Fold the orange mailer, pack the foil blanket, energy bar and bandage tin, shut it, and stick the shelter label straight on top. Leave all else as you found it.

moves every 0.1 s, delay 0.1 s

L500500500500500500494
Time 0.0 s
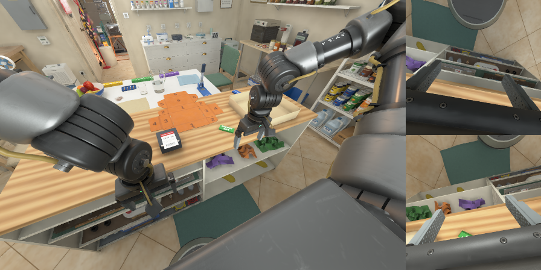C546 R547610345500600500409500458110e598506335 L465607287500600500409500458110e421493279 E476546

L493502501500488500500
L482506503500469500489
L474509504500455500500e478507499
L471510504500451500494e478506497
L471510504500450500500e477506497
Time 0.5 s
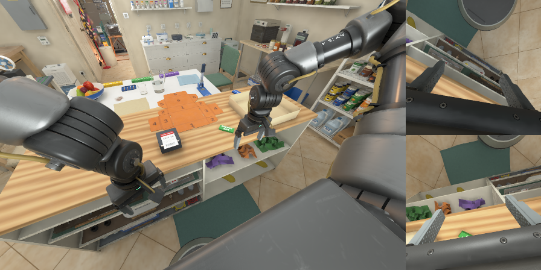C546 R547610345500600500409500458110e598506335 L456610289500600500443500418093e413496279 E476546

L472509504500450500495e476508497
L472509505500450500500e476508496
L471509505500450500494e477508494
L471510505500450500500e473512495
L471510505500450500495e467519495
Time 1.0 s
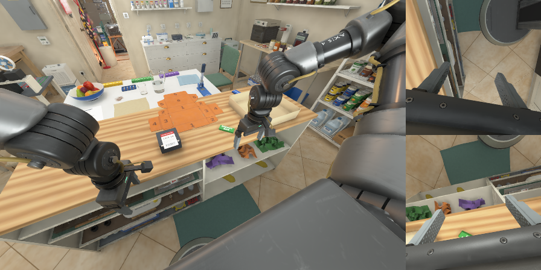C546 R547610345500600500409500458110e598506335 L442615291500600500526499403082e400500276 E476546

L472509505500450500500e464523494
L472509504500450500494e463525492
L472509504500450499500
L472510504499450498495e465523486
L472510505499450497500e465525483
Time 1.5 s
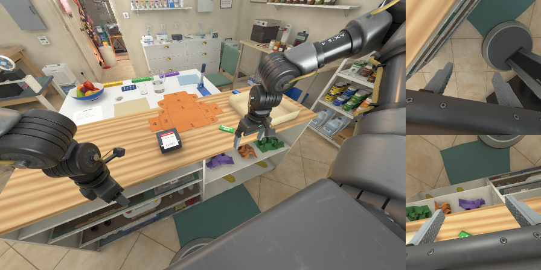C546 R547610345500600500409500458110e598506335 L428620293502600500591498458066e382512271 E476546

L473510505499450497494
L473509505500451497500
L473509505500451496500
L479507504500462497500
L489504502500481499500
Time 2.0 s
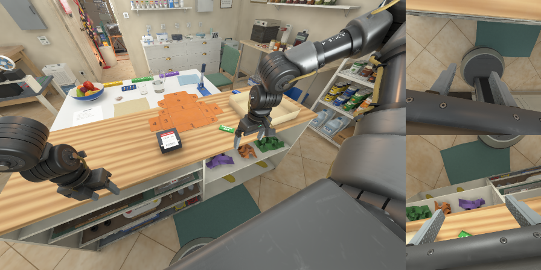C546 R547610345500600500409500458110e598506335 L414624295508600503592491538060e368521261 E476546

L498501500500495500500
hold
hold
hold
hold
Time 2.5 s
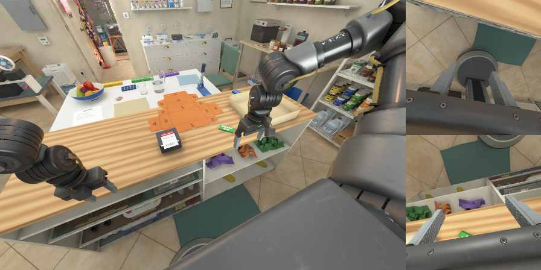C546 R547610345500600500409500458110e598506335 L414624295508600504590491542060e367522261 E476546

hold
R501499500
R504498502
R507497503501500501500
R509496504501499501500e510499493
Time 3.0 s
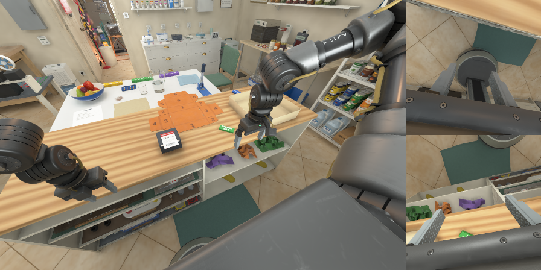C546 R548609346499600501409500458110e600506334 L414624295508600504590491542060e368522261 E476546

R512496504501499501500e511496491 Le498503499
R514495506502499501500e514497489
R516494506502499502500e518499486
R518494506502498502500e521500484
R520494506501498503500e523501483
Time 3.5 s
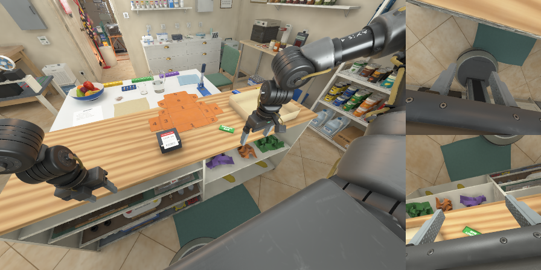C546 R557606349496600504410498455110e608505328 L414625295508600503590491542060e367523261 E476546

R521495505501498503500e524503482
R521495504502497504500e527505479
R521497503502496504500e527509479 L500500500
R520498502502495505500e528511478
R519501501502495506500e528515478
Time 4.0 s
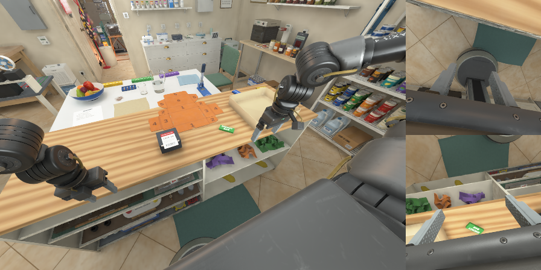C546 R566604351489599506413493451110e622509318 L414624296508600504590491542060e367523261 E476546

R517503500502494507500e528518478
R514506499502492508500e528523479
R510508498502490509500e526526481
R505510497502489510500
R500512496502488510500
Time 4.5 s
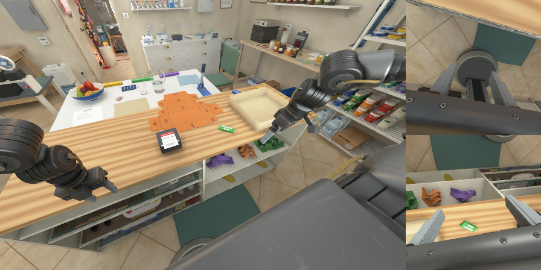C546 R572608351471595506425481436110e636522308 L414625296508600504590491542060e367523261 E476546

R494514496503486511500e518537490
R488515496504484512500e515540493
R482515497505482513500e511542497
R476515498506481513500e505543503
R470514498507479512500e501544509
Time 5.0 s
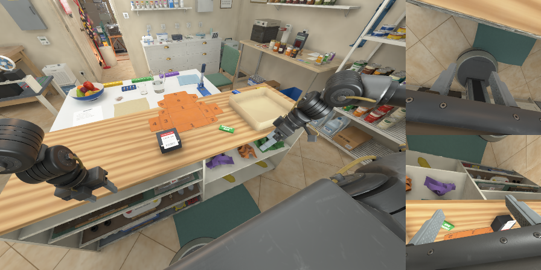C546 R564616349450587501453474416110e642541305 L414624296508600504590491542060e367523261 E476546

R465512497508477512500e496541514
R461510497509475512500e493538517
R457507497510474513500e488535522
R455505497511473512500e483530527
R455502497513473511500e480522529
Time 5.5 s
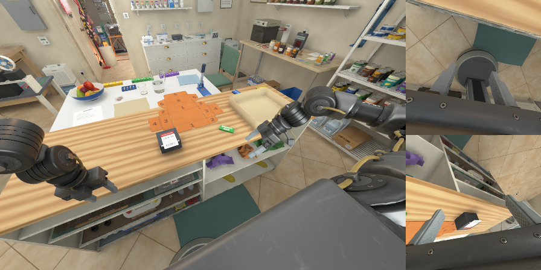C546 R546620347436576489495482402110e638561314 L414625296508600504590491542060e367523261 E476546

R456501495514471509500e477516530
R460499494515471507500e475512530
R465498494516470505500e473504531
R470498494517470503500e473497529
R474497495518471502500e473492528
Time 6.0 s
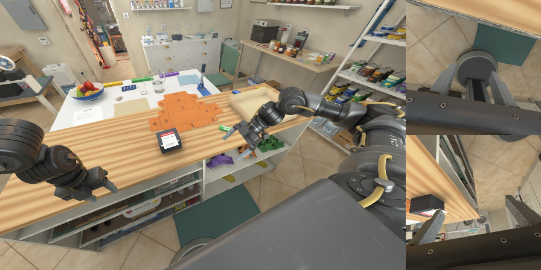C546 R527620345436573475545510411110e625565330 L414624296508600504590491542060e367523261 E476546

R477496495518471501500e472487527
R481496497518471500500e471482527
R485495499517472499500e471479525
R489494501517473498500e473474521
R492493503517474498500e475472517
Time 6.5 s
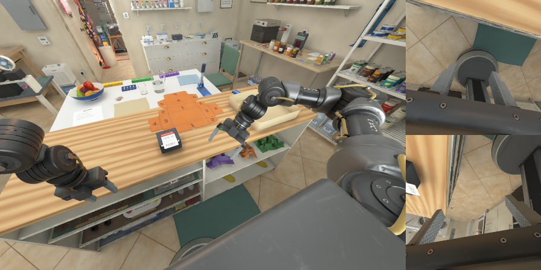C546 R517618343450582471581531451110e610556342 L414625296508600504590491542060e367523261 E476546

R496493505516475496500e474469515
R499492507515476495500e476468513
R502492509515478495500e479469509
R504491510514479495500e481469506
R506490511513481494500e483466503
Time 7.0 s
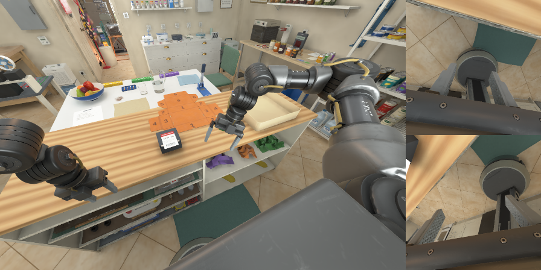C546 R517614347468592477595532496110e599541348 L414625296508600504590491542060e367523261 E476546

R508489512512483493500e483467501
R509489512511485493500e486469499
R509488511509486494500e487473498
R510489511508487494500e489475497
R510490511507489494500e489478497
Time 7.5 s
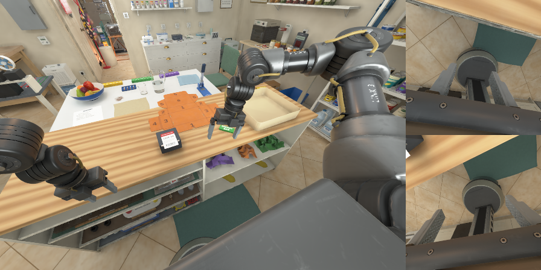C546 R522608354484598488594519529110e592525347 L414624296508600504590491542060e367522261 E476546

R508490510507491495500e491479496
R507491508506493496500e492483496
R506492506505494496500e495486496
R506493505503495497500e496489497
R505495504502497498500e497491497
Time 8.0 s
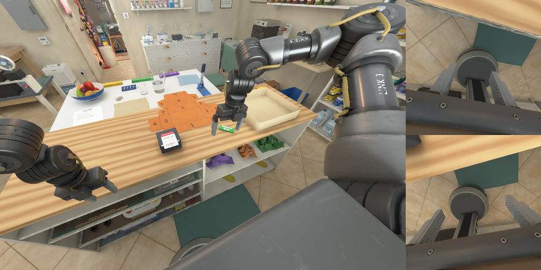C546 R525604357491599495591510540110e589517345 L414624296508600504590491542060e367523261 E476546

Re498494498
R501500501501499499500
R500500500
hold
hold
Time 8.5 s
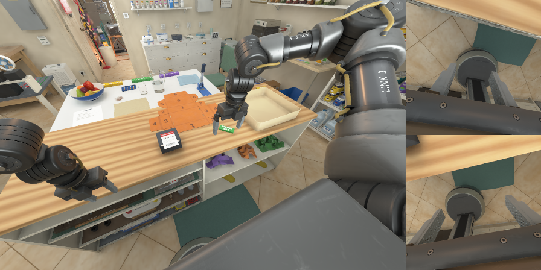C546 R526603358492600496590508542110e588515345 L414625296508600504590491542060e367523261 E476546

R500502500 L500502500
R500508500e501510500 L500508500e500508500
R500516500e501519500 L500516500e500517499
R500524500e501525500 L500523500e500524499
R500528500e500527501 L500528500e499527501
R500529500e500527502 L500529500e499528502
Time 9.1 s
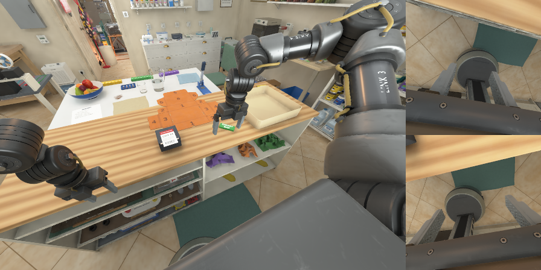C546 R526604358492600496590509542110e588516345 L414625296508600504590491542060e367523261 E476546

R500525500e500525501 L500526500e500525501
R500524500e501523500 L500524500e500524500
R500523500e501523500 L500523499e500523500
R500519500e501520499 L500519499e500520499
R500511500e501515498 L500511500e500513497
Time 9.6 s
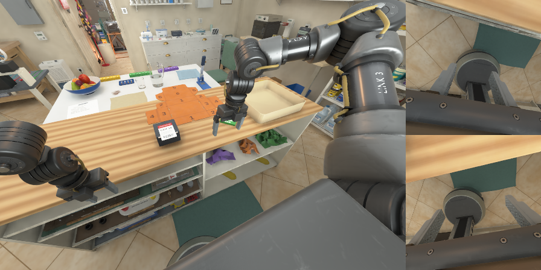C546 R526605358492600496590509542110e588518345 L414626296508600504590491542060e367525262 E476546

Re501506498 L500504500
hold
hold
hold
hold
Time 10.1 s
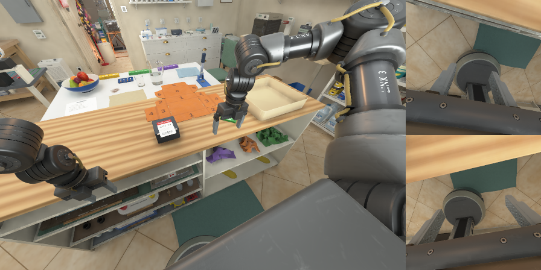C546 R526603358492600497590509542110e588516345 L414624296508600504590491542060e367523261 E476546

hold
B500500505
B500500514
B500500524
B500500534
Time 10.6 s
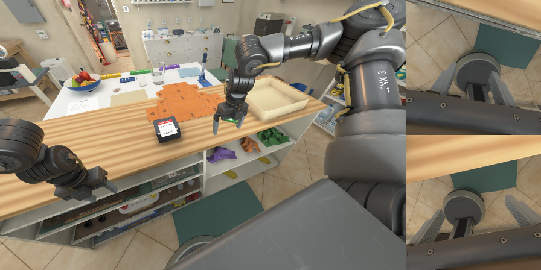C546 R526603358492600496590509542110e588516345 L414624296508600503590492542060e367523261 E476546

R498500500 L498500499 B500500542
L499500499 B500500551
B500500558
R499500499 B500500564
L499500499 B500500570
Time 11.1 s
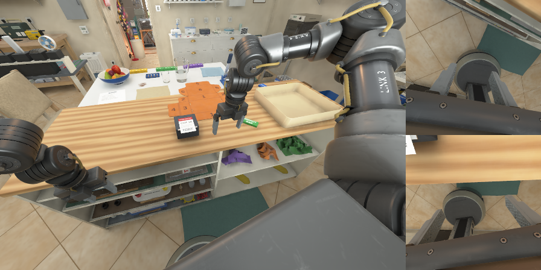C546 R525603358492600496590509542110e588516345 L414624295508600503590491542060e367523261 E476546

B500500575
R499499500 B500500578
B500500581
B500500582
R500500499 B500500581
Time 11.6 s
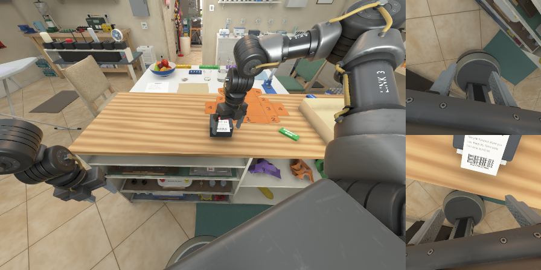C546 R525603358492600496590509542110e584516347 L414625295508600503590491542060e366523256 E476546

B500500580
B500500577
B500500573
B500500569
B500500562
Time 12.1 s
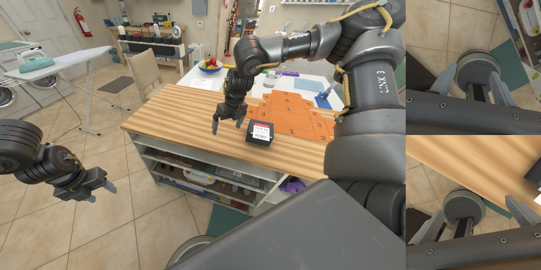C546 R525603358492600496590508542110e584516347 L414625295508600504590491542060e366523257 E476546

L501500500 B500500556
B500500549
R501500500 B500500540
R502500500 B500500530
B500500520
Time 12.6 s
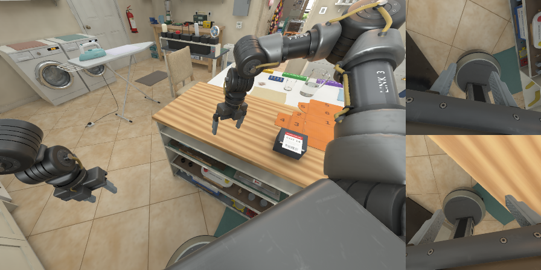C546 R525603358492600496590508542110e587516346 L414625295508600504590491542060e367523260 E476546

L502499501 B500500511
R502500500 B502500504
B509500500
B520500499
B530500500
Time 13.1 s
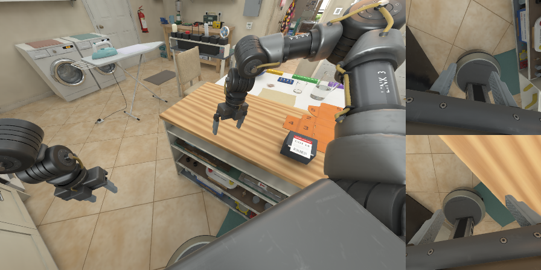C546 R526603358492600497590508542110e587516347 L414624296508600504590491542060e366523263 E476546

B540500500
B548500500
B555500500
B561500501
B565500501
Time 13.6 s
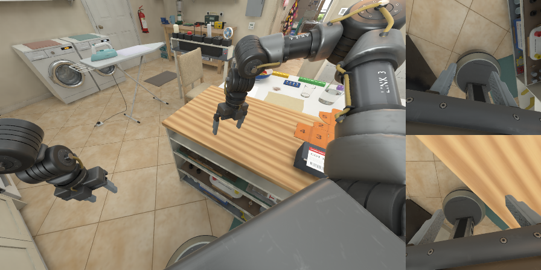C546 R526603358492600497590509542110e588516345 L414624296508600504590491542060e367523262 E476546

B568500501
B569500500
B567500500
B565500501
B561500501
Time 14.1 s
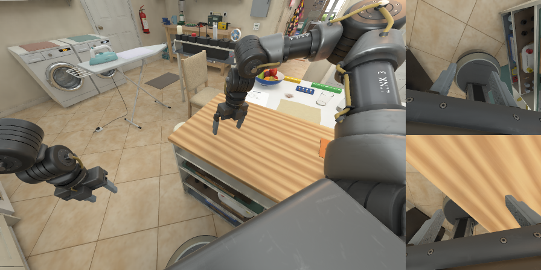C546 R526603358492600496590509542110e587516348 L414624295508600503590491542060e366523264 E476546

B554500500
L500500499 B547500500
B540500501
B531500501
B520500500
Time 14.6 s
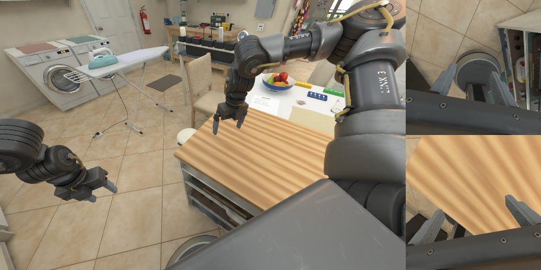C546 R526603358492600496590509542110e588516346 L414625295508600503590491542060e367523262 E476546

B509500500
B503500497
B500500489
B501500479
R501501501 L501500502 B502500469
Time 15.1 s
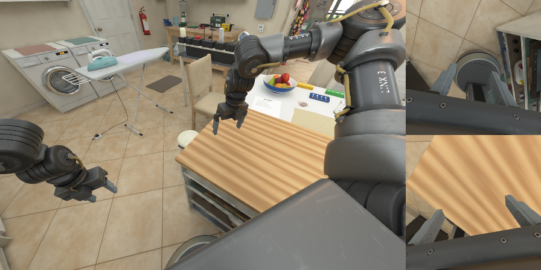C546 R526603358492600497590508542110e588516346 L414624296508600504590491542060e367523262 E476546

B503500461
B503500452
B504500445
R501499499500501500500 B504500437
L501500501500501500500 B504500433
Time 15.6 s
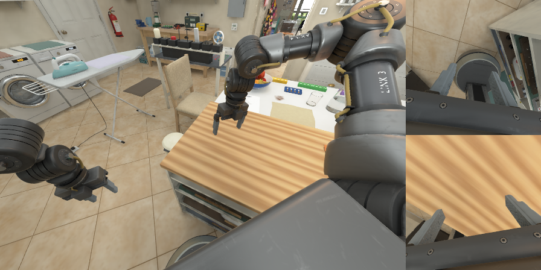C546 R526603358492600496591508541110e588516345 L414624296508600504590491542060e367523261 E476546

R501500500 B505500428
B505500423
B505500420
B505500419
R501500499 B506500419
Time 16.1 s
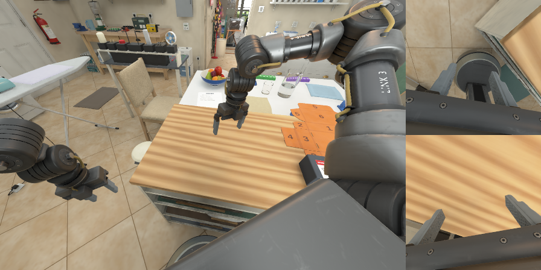C546 R526603358492600496591508541110e592516342 L414625296508600503591491541060e369523266 E476546

B506500419
R500500500 B506500421
B505500424
B505500427
B504500434
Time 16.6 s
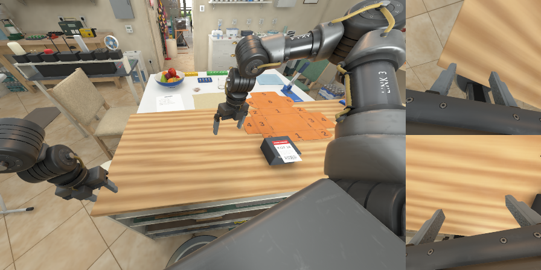C546 R526603358492600496591509541110e588516345 L414625296508600503591491541060e367523261 E476546

B504500439
B504500447
R499500500 B504500455
L499500499 B503500464
B502500473
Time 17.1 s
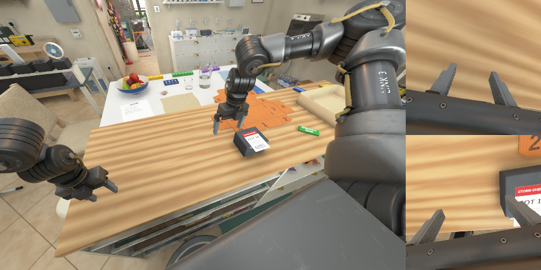C546 R526603358492600496591509541110e590516344 L414625296508600503591491541060e368523263 E476546

R499499499 B501500483
R498499499500499500500 L499500498500499500500 B500500492
hold
hold
hold
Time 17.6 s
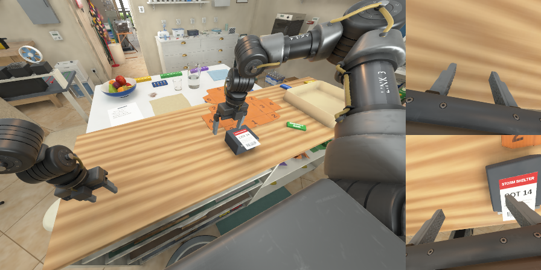C546 R526603358492600496590509542110e588516345 L414625295508600503590491542060e367523261 E476546

hold
hold
R511504522504500501500
R521508544509501503500
R528512557511501504500
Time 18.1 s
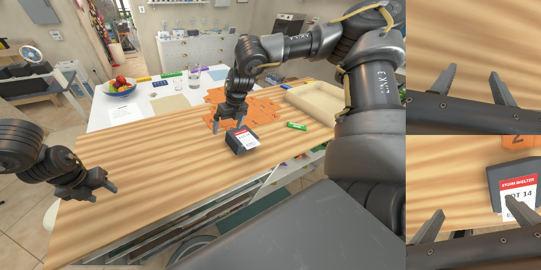C546 R528604363491600500590508542110e592518345 L414625296508600503590491542060e367523261 E476546

R529512558512501504496
R529511558512501503500
R528510557512501503497e517521499
R528510557512501503500
R529511558512501503500
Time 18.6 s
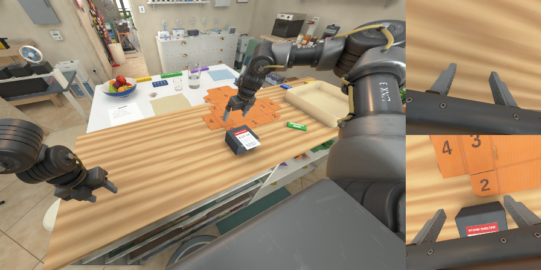C546 R542610392485597518591506542105e601528344 L414625296508600503590491542060e367523261 E476546

R529510558512501503500
R528510558513501503500e509524501
R528509558513501504500e505523503
R528510557512501504497
R528510558512501504500
